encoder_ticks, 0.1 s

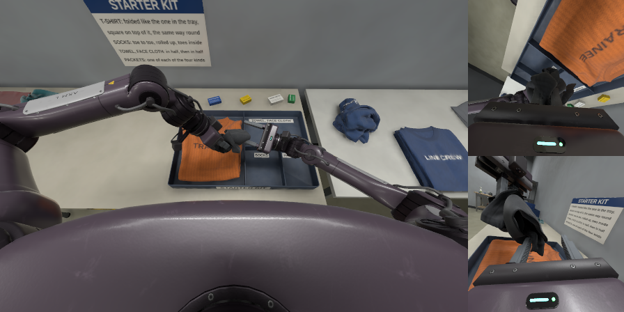R joints 21 49 -56 94 -6 39 -160, 486 -42 205, 32 94 8, 88 -33 34, 62. L joints 79 49 -85 121 -62 -1 102, 405 33 241, 5 -50 -86, 85 47 -22, 10. Torso joints 843. Base. Head 0 63. Camera 119 0 714, 45 0 -89, 0 -100 0
2285,2608,1409,3121,1976,2495,231,62,2948,2608,1082,3426,1348,2041,3203,10,843,0,0,2048,2047,2765

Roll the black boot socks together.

2283,2608,1408,3124,1977,2493,230,38,2948,2608,1082,3426,1348,2041,3204,8,843,0,0,2048,2048,2765
